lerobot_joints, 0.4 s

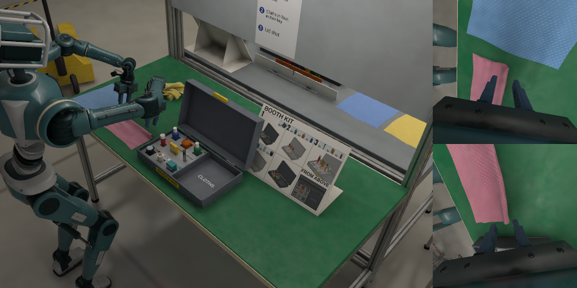R joints 88 21 -105 71 -74 85 -43, 492 -115 873, -28 1 -96, 96 0 -28, 34. L joints 93 17 -114 69 -66 81 -44, 492 105 872, -29 0 -96, 96 1 -29, 34. Torso joints 392. Base. Camera -400 -1443 2094, 54 54 -65, 71 -70 1
{"right_j1.pos": 87.9, "right_j2.pos": 21.3, "right_j3.pos": -104.8, "right_j4.pos": 70.6, "right_j5.pos": -73.9, "right_j6.pos": 85.2, "right_j7.pos": -43.0, "right_grip.pos": 31, "left_j1.pos": 92.8, "left_j2.pos": 17.3, "left_j3.pos": -114.0, "left_j4.pos": 68.9, "left_j5.pos": -66.2, "left_j6.pos": 80.9, "left_j7.pos": -43.6, "left_grip.pos": 31, "t1.pos": 392.0, "forward.pos": 0.0, "left.pos": 0.0, "turn_left.pos": 0.0}

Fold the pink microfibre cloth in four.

{"right_j1.pos": 93.9, "right_j2.pos": 28.6, "right_j3.pos": -105.8, "right_j4.pos": 89.9, "right_j5.pos": -82.4, "right_j6.pos": 78.0, "right_j7.pos": -30.4, "right_grip.pos": 36, "left_j1.pos": 101.5, "left_j2.pos": 23.6, "left_j3.pos": -117.1, "left_j4.pos": 88.8, "left_j5.pos": -74.5, "left_j6.pos": 70.6, "left_j7.pos": -30.2, "left_grip.pos": 36, "t1.pos": 391.8, "forward.pos": 0.1, "left.pos": -0.1, "turn_left.pos": 0.0}
